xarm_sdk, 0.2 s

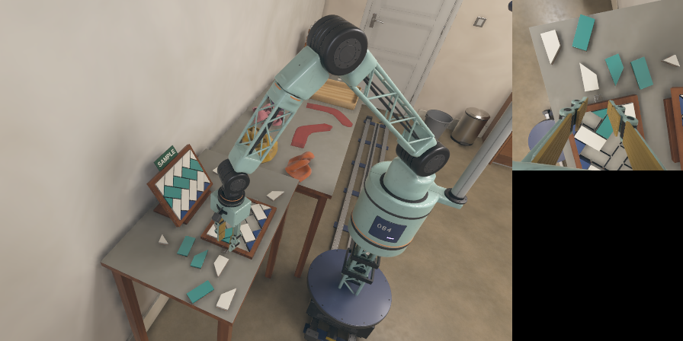R 510 -580 73, -2 -3 -100, -34 -94 4, 51. Base. Camera 1214 -274 1084, -73 -23 -65, -38 92 10
arm.set_servo_cartesian([509.7, -579.9, 72.9, 178.0, 0.4, -19.7])
arm.set_gripper_position(249)
base.move(0.0, 0.0, 0.0)

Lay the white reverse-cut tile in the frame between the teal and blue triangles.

arm.set_servo_cartesian([554.2, -574.8, 64.1, 179.6, -0.2, -6.5])
base.move(-0.2, 0.0, 0.0)
